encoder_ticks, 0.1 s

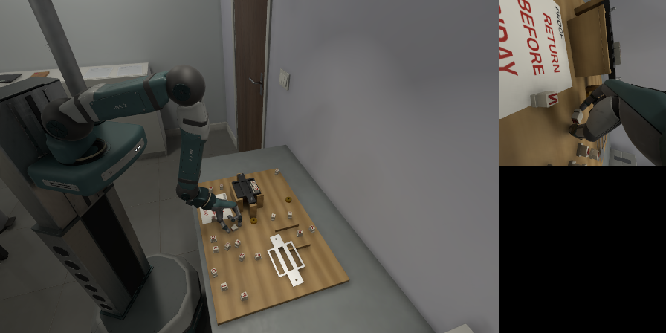R joints -14 68 126 -62 -47, 482 89 29, 42 -35 -84, 65 76 0, 21, tips 15 22 124, 15 72 125, 7 44 73. Torso joints 790. Base. Camera 667 -475 773, -17 77 -61, 98 22 1
1891,2823,3478,1345,1511,21,15,22,124,15,72,125,7,44,73,790,0,0,2048

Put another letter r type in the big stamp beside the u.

1897,2793,3488,1384,1552,21,15,22,124,15,72,125,6,44,74,790,0,0,2048
